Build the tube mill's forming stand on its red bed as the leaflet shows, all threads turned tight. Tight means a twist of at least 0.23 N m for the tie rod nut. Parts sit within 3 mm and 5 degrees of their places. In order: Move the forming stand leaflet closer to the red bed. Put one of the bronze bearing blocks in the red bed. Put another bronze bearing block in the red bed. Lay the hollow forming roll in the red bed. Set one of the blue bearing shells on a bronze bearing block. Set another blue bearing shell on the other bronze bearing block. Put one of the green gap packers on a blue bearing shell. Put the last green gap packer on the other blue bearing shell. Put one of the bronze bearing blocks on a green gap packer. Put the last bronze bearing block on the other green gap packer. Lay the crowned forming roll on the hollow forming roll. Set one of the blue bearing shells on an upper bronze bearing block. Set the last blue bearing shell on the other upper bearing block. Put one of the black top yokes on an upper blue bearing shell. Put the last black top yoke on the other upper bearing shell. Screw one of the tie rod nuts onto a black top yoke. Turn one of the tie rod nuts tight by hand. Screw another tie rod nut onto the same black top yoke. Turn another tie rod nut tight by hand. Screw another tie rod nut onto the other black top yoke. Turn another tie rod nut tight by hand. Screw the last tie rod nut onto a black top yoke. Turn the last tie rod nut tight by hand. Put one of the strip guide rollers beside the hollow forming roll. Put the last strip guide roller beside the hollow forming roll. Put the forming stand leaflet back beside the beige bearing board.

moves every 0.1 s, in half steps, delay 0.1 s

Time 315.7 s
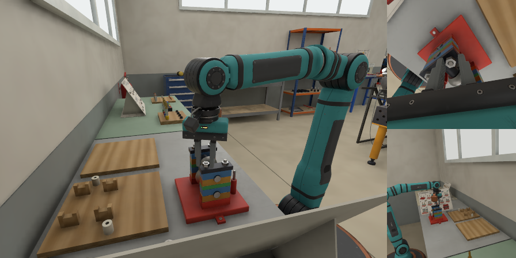C519 R507569370500600500400500509025

R504498500500366500500
R502498501500366500500
R502498501499366502500
R501498501499366501500
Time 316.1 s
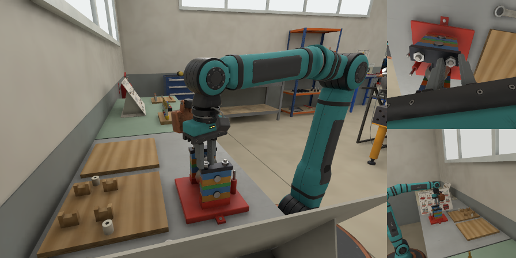C519 R507569370501600500426501433025

R503498500500366500500
R503498501500366500500
R502498502500366500500
R502498502500366500500
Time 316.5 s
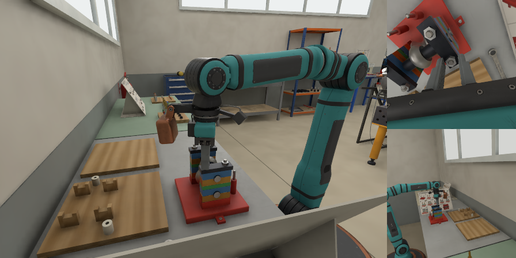C519 R507569369500600501500501400025

R502498502500366500500
R502498501500366500500
R502498501498366499500
R501498501499366499500
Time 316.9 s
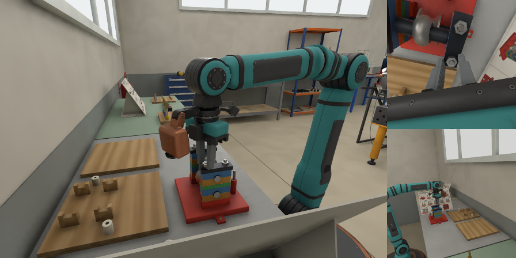C519 R507569370500600501574501432025

R501498502499366498500
R503498501500366500500
R502498500500366500500
R502498500500366500500
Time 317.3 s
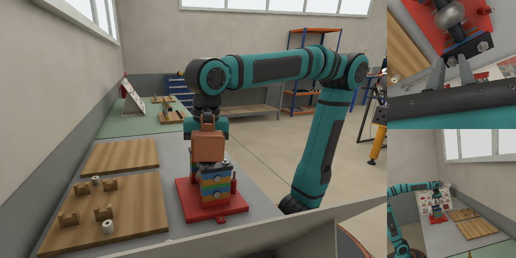C519 R507569370500600500600500509025

R502498501500366500500
R502498501501366498500
R502496501501366498500
R501498502502374499500
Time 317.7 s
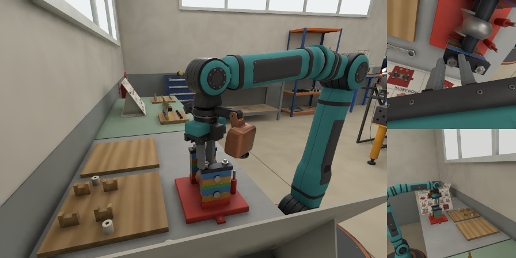C519 R507569370500600500561500579025

R501498502500412500500
hold
hold
R502498500
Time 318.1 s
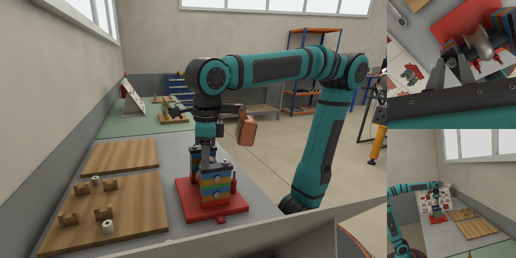C519 R507569370500600500506500600025

hold
R502498500500500500475
hold
hold
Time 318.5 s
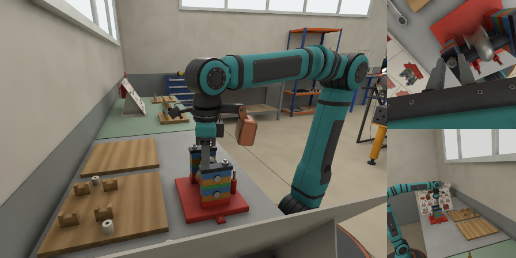C519 R507569370500600500506500600017

hold
R502498500500508500500
R502498500500546500500
R502498500500590500500
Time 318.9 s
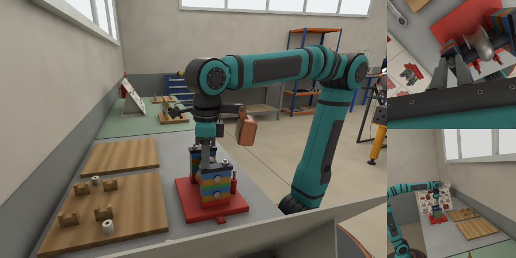C519 R507569370500600500509500600016

R502498500500620500500
R502498499500632500500
R502498499501634502500
R502498499500636503500
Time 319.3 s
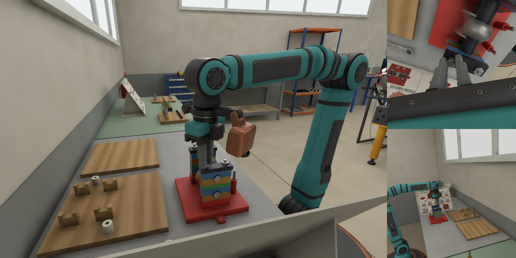C519 R507569370501600500572499569016

R501498498499636502500
R501498498499634502500
R500498498500634502500
R500498498500634502500
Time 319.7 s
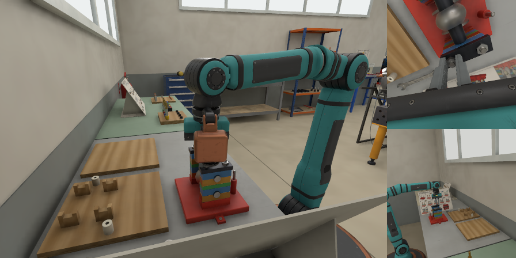C519 R508569370501600501600499494016

R500498498498636502500
R499498498499636503500
R499498498499636503500
R497498497500634503500
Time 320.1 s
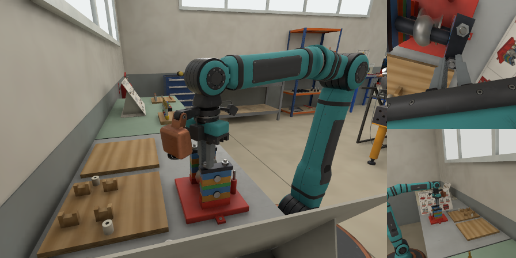C519 R508570370501600500562499422016

R497498498501634503500
R496498499501634503500
R496498499502636502500
R496498500502636502500
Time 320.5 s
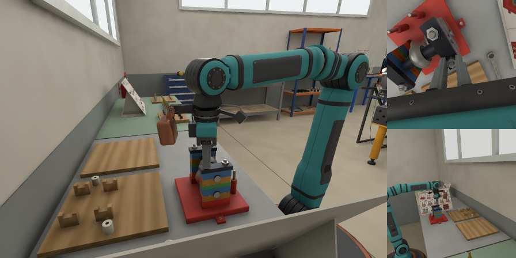C519 R508570370501600500485500401016

R496498501502636501500
R496498502502634504500
R497498503503634503500
R497498503502634501500
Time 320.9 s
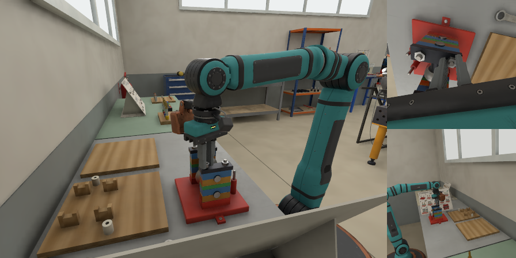C519 R508570369501600500417500445016

R499498502502636501500
R499498502501636502500
R500498502502632502500
R500498502500596500500
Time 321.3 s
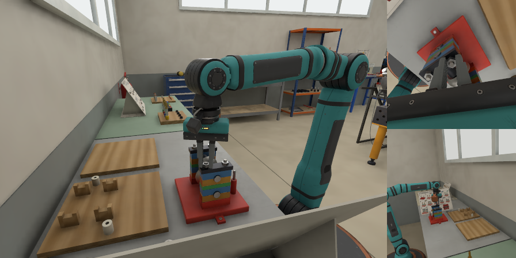C519 R508570369500600500403500525016

R499498503500552500500
hold
hold
hold
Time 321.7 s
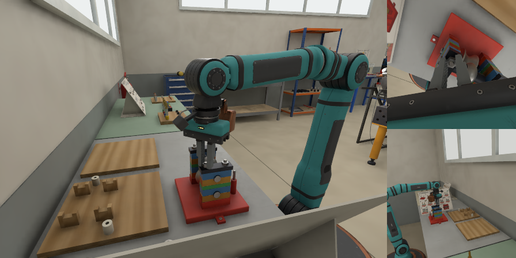C519 R507570369500600500416500555016

R501498502
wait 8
R501498502500500500510
R501498502500500500509
R503498501
hold
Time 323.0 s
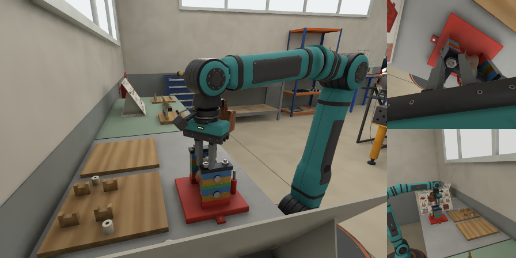C519 R507570369500600500416500555025

R503498501500480500500
R502498503500436500500
R502496503500396500500
R502496504500374500500
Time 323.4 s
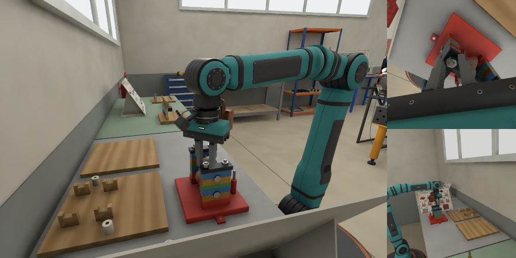C519 R507570369501600500410500543025

R501496502500368500500
R502498502500366502500
R502498500500364502500
R502498501500364500500
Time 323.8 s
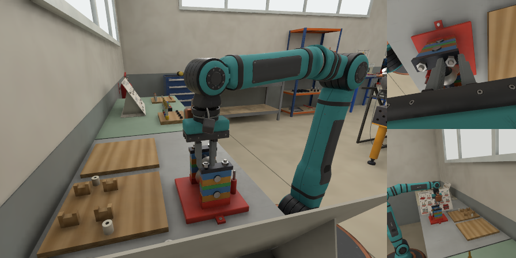C519 R507570370500600501406501465025

R502498501500366500500
R501498501500366500500
R503498501500366500500
R503498501500366500500
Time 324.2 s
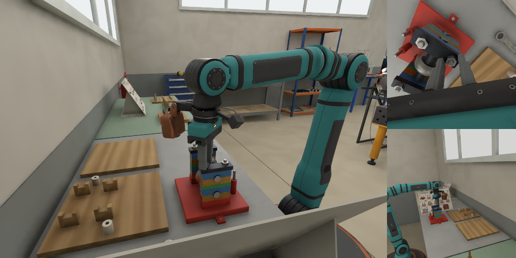C519 R507570370500600501463501407025

R502498502500366500500
R502498502498366500500
R502496500498366500500
R502498501500366500500
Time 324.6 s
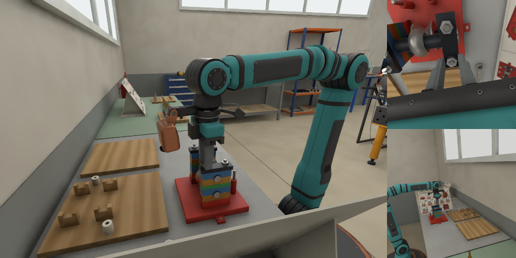C519 R508570370500600501544501410025

R502498501500366500500
R501498502500366500500
R501496502499366498500
R502496501499366498500
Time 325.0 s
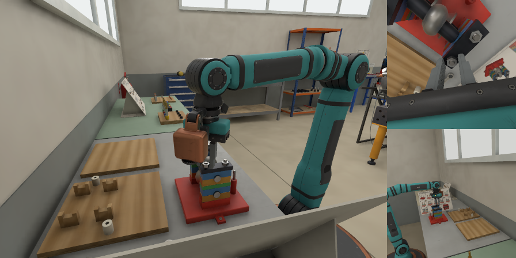C519 R507570370499600500596501472025

R502498500500366500500
R502498500500366500500
R502498501500366500500
R502498501501366498500
